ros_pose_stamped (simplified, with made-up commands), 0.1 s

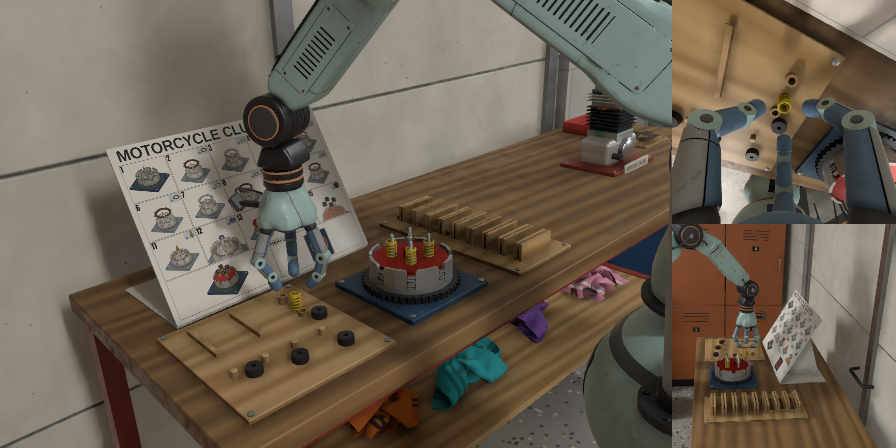R 503 193 906, -1 -1 -100, -11 -99 1, 44, tips 0 -30 146, 26 15 147, -26 15 147. Base. Camera -214 694 1334, 72 -59 -37, -65 -75 -6
pose: {position: {x: 0.5026, y: 0.1931, z: 0.9065}, orientation: {x: 0.998, y: -0.057, z: -0.003, w: 0.004}}
gripper: {position: 0.0438}
thumb: {thumb_x: 0.0000, thumb_y: -0.0300, thumb_z: 0.1464}
index: {index_x: 0.0257, index_y: 0.0152, index_z: 0.1469}
middle: {middle_x: -0.0259, middle_y: 0.0150, middle_z: 0.1467}
base: {forward: 0.0000, left: 0.0000, turn_left: 0.000}

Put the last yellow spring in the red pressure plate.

pose: {position: {x: 0.5042, y: 0.1951, z: 0.9026}, orientation: {x: 0.998, y: -0.059, z: -0.001, w: 0.001}}
gripper: {position: 0.0441}
thumb: {thumb_x: 0.0000, thumb_y: -0.0300, thumb_z: 0.1462}
index: {index_x: 0.0255, index_y: 0.0152, index_z: 0.1470}
middle: {middle_x: -0.0253, middle_y: 0.0146, middle_z: 0.1468}
